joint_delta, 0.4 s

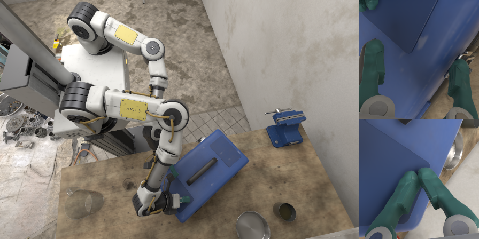R joints 12 89 -56 116 -38 -88 -44, 304 -506 195, 70 -11 -70, 69 -11 71, 0. L joints -23 104 71 81 36 -35 -9, 260 -382 195, 16 -72 -68, -51 53 -68, 72. Torso joints 926. Camera 315 -476 949, 4 39 -92, 98 -19 -4

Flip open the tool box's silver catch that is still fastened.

R510513510479506511499500 L474509496450513525488500
